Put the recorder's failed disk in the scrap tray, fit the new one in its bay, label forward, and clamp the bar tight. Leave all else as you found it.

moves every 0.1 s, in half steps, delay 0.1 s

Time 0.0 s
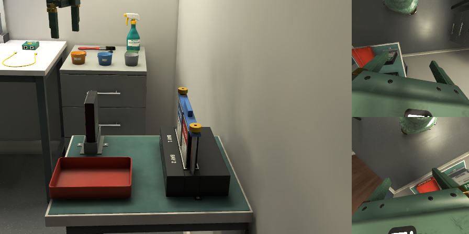C523 R384579447500600500525500597110e346526386 L418562540500600499525501597110e398519609

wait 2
B502499502
B505497504
R500500500 L500500500 B508495506
L501500499 B510494507
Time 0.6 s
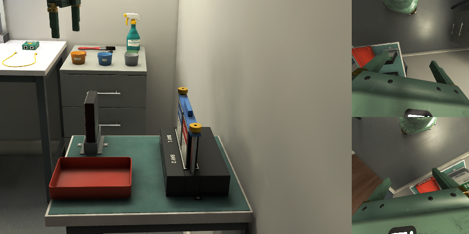C523 R386579447500600500525500597110e347526385 L418562540500600499524501597110e398519609

B513492509
B515491510
B517490512
B518489513
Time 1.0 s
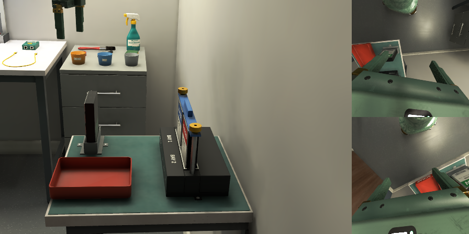C523 R392579444500600500522500598110e355526382 L422562539500600499521501598110e400519607

B520488515
B523487516
B525486517
B525485518
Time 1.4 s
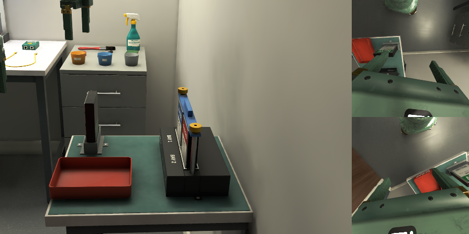C523 R403579441500600500518500598110e368526378 L428562537500600499517501599110e403519604

B526484519
B528484520
B529483521
B529483521
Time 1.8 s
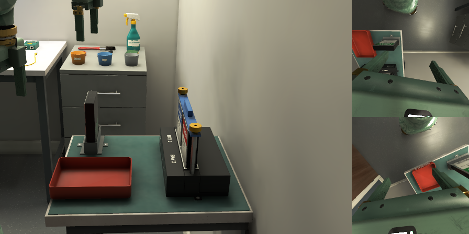C523 R416579437500600500512500599110e385526372 L436562534500600499511501599110e407519600

B529483521
B529483521
B529483521
B529483521
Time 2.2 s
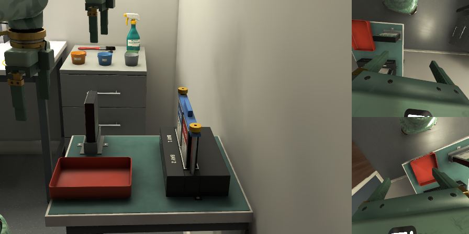C523 R431579435500600500506500600110e404526368 L445562533500600499505501600110e411519596

B529483520
B528484520
B526485519
B525485518
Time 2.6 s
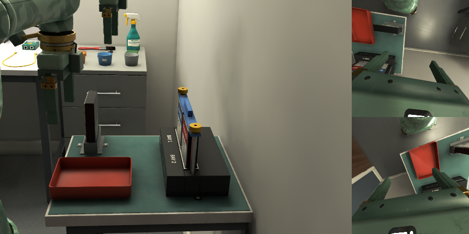C523 R446579433500600500500500600110e422526364 L454562531500600499499501600110e416519593

B524486517
B523487516
B521488515
B518489513
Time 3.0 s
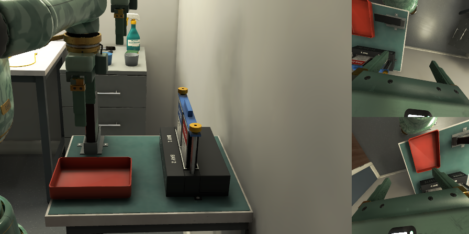C523 R458579432500600500495500600110e439526362 L461562531500600499494501600110e420519590

B516490512
B515491511
B512492509
B510494507
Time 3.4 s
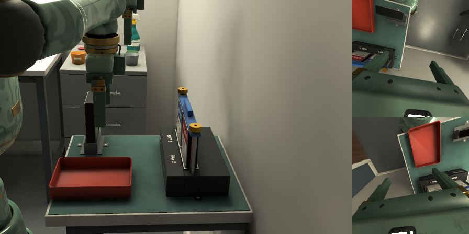C523 R466579431500600500491500600110e450526361 L466562530500600499490501600110e423519589

B507496505
R497498500 B505497503
hold
hold
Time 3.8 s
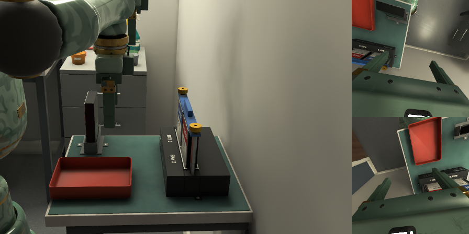C523 R470579431500600500490500599110e455526361 L468562530500600499489501599110e425519588

hold
hold
hold
hold
R504500501500522500500 L503502497500516500500
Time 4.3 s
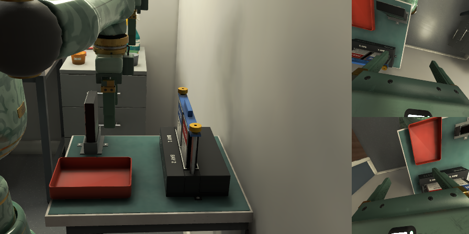C523 R470579431500600500490500599110e455526361 L468562530500600499489501599110e425519588

R510500504500548500494 L508504494501534501494
R519500506500576500500 L515506489501556501500
R524500509500598500496 L521510486500574500496
R526500510500608500500 L522512485500586500500
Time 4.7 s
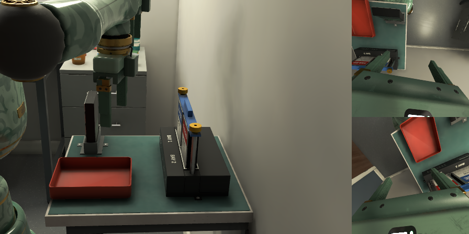C523 R472579432500600500522500597104e456528362 L470563529500600500513500599104e427520586

R527500511499612499495 L522512485500592500495e525540479
R527500509499614499500 L523512483500594500500e524544476
R526500510500614500496e506532517 L525514485500592500496
R526500510501614499500e507532520 L525512485500592500500
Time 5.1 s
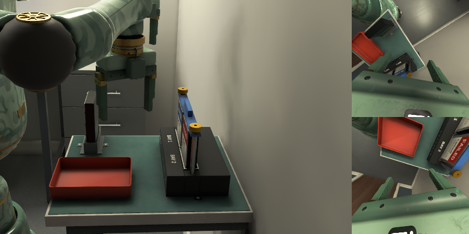C523 R478579434500600500586500550095e458532366 L475566526500600500571500570095e433528581

R526502510500614497496e507530520 L523512483500594500495
R529500510499614499500 L523512483500594500500e519524474
R526500510500614500495e507512520 L523514483500594500496e517514478
R526500510501614499500e508500515 L523512483500594500500e516510479
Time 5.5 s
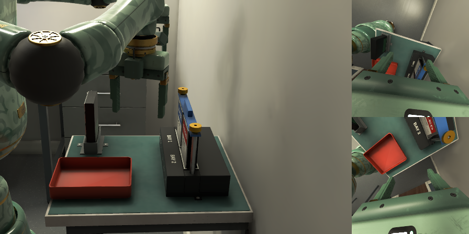C523 R484579436500600500595500468087e460539370 L481568523500600500600500509086e437536576

R527500509500614497496e508498515 L523512483500594500495e516514477
R527500509499614499500e508496518 L525512485500592500500e515512478
R526500510499614499495e508496518 L525512485499594499496e514516475
R526500510500614500500e509494517 L523512483499594499500e514516475
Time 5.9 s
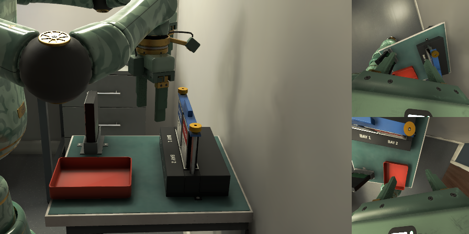C523 R490580438500600500539500408078e461539374 L486571519500600500582500443077e441538571

R526498510501614499496e508496518 L523512483500594500495e513516474
R527500509500614497500e508496518 L523512483500594500500e513512474
R527500509499616499496e508496518 L523510483500594500496e513512474
R526500510500614500500e509494519 L522512485500594500500e512510475
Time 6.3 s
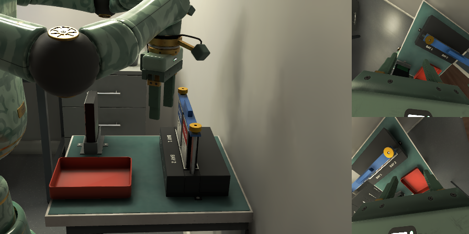C523 R496580440500600500457500410069e463538377 L491574516500600500527500404068e444541565

R526500510500614500495e507496520 L525512485500594500495e511512473
R526500510500614497500e508498521 L525512485499594501500e510512471
R527500509500616497496e508496521 L523512483499594501496e511514470
R529500510501616499500e508494521 L525512485499594499500e510510471
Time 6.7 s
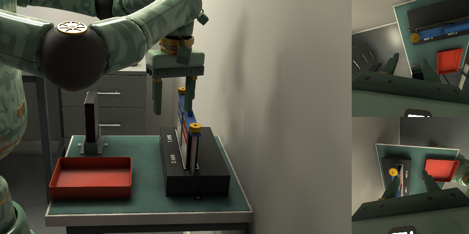C523 R502580442500600500404500472060e465537382 L497577512499600500459500409059e446543559

R526498510500614500496e507498522 L523512483499592499496e509514470
R524498509500610500500e507506525 L521510486500586500500
R523500507499602499500 L518508486500576500500
R517500508499576499500 L514506491500556500500
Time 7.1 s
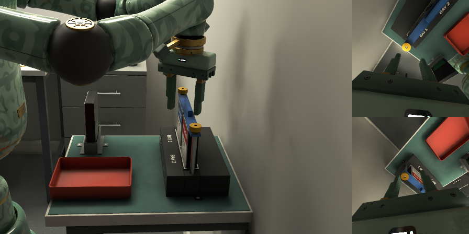C523 R508580444500600500415500553052e466537387 L502579509500600500411500454051e449546552

R510500504501548499500 L508504494500534500500
R503500503501524499500 L503500497500516500500
hold
R500498500500502500500 L499500499501502499500
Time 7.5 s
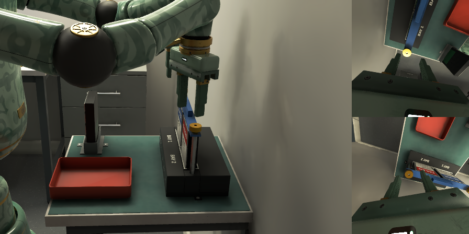C523 R510580445500600500443500582052e467539390 L504580508499600500402499481051e449549548

hold
hold
L499498501
hold
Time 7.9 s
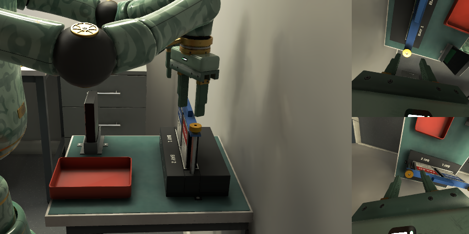C523 R511580445500600500444500583052e467539390 L504580507500600500402500482051e449549548

hold
hold
hold
R497498500
L497498500
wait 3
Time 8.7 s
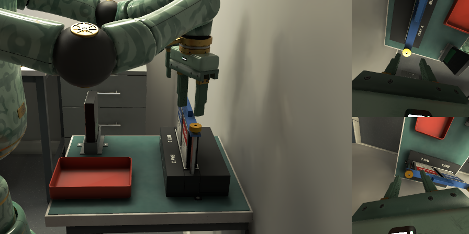C523 R510580445500600500444500583052e467539390 L504580508500600500402500482051e449549548

R508508500500506500490 L507504501499492499492
R516518501500512500488 L513512504499484499489
R514534502500510500500 L511534502500484500500
R507544501 L507552501500488500500
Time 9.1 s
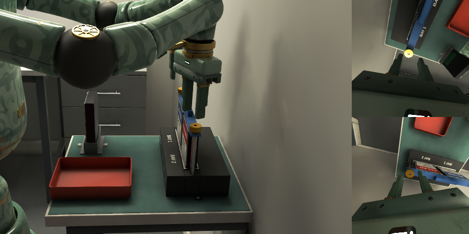C523 R513583446500600500448500585040e467539391 L506582508500600500403500475040e449550547

R501540499 L503550500500494500500
R500524500 L500532500
R499510501 L499514499
R497504500
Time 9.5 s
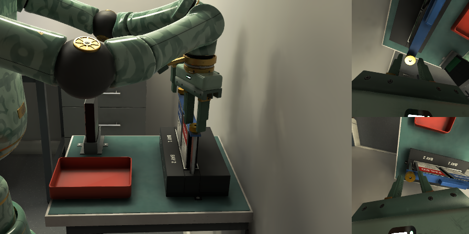C523 R513590446500600500449500586040e466544392 L507591508500600500404500471040e448556545

hold
hold
R500498500
L499500501
hold
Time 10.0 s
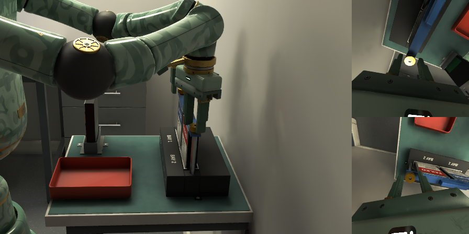C523 R513590446500600500449500586040e466544392 L507592508500600500404500471040e447556545

hold
R500502500500502500460 L500500500500500500460
R503504500500492500500 L501502501500492500500
R503504500500450500500 L500502500500450500500
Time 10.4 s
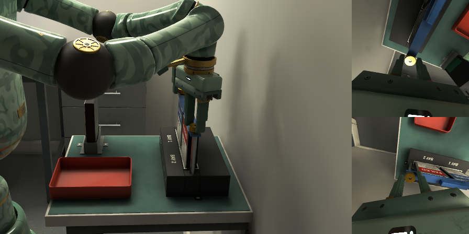C523 R514591445500600500449500586026e466545392 L507592508500600500404500471026e447556545

R501502501500404500500 L500500500501404499500
R500502500500382500500e505468491 L500500500501382499500
R499502501500378500500 L501500501501378499500
R499502501500378500500 L500500503500378497500
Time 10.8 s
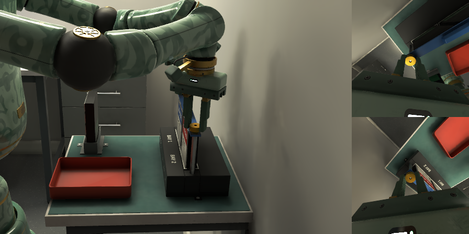C523 R514591445500600500406500534026e467540391 L507592508500600500444500417025e448554546

R497504503499378501500 L500500503501378499500e500490508
R497504503499376501500 L500500503501378499500
R496504502499378501500 L500500503503378497500
R496504502500378503500 L502500504503378497500
